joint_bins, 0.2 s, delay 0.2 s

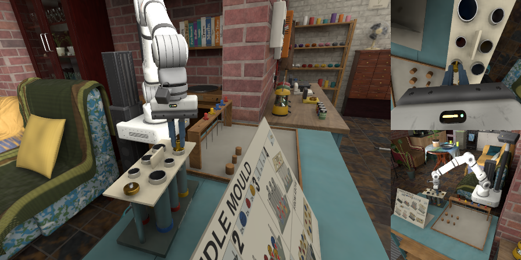R joints 50 30 88 0 62 20, 432 -439 188, 0 0 -100, -94 -35 0, 12. Torso joints 502. Base. Camera 667 -841 416, -38 84 -39, 92 40 -5

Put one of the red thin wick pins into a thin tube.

128 127 127 128 129 128 50 128 128 128 128
